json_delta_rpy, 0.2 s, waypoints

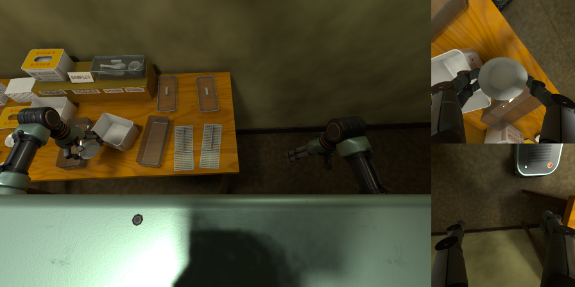R 364 -361 146, 0 1 -100, 0 100 1, 126, tips 0 -75 146, 12 74 147, -12 74 147. L 407 515 133, 1 0 -100, -74 67 0, 74, tips 0 47 145, 12 -44 146, -12 -44 147. Base. Head 0 65. Camera 112 -3 834, 42 0 -91, 0 -100 0

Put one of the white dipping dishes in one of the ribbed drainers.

{"right": {"position": {"x": -0.1, "y": 1.2, "z": 0.5}, "rotation": {"roll": -0.1, "pitch": 0.0, "yaw": 0.0}, "index": {"index_x": 0.0, "index_y": -0.1, "index_z": 0.0}, "middle": {"middle_x": 0.0, "middle_y": -0.1, "middle_z": 0.0}}, "left": {"position": {"x": -0.2, "y": 1.2, "z": -0.5}, "rotation": {"roll": -0.1, "pitch": 0.0, "yaw": 0.0}, "grip": 0.57, "thumb": {"thumb_x": 0.0, "thumb_y": -0.9, "thumb_z": 0.1}, "index": {"index_x": 0.0, "index_y": 1.9, "index_z": 0.0}, "middle": {"middle_x": 0.0, "middle_y": 0.8, "middle_z": 0.0}}, "base": {"forward": -6.1, "left": -36.2, "turn_left": 0.0}}
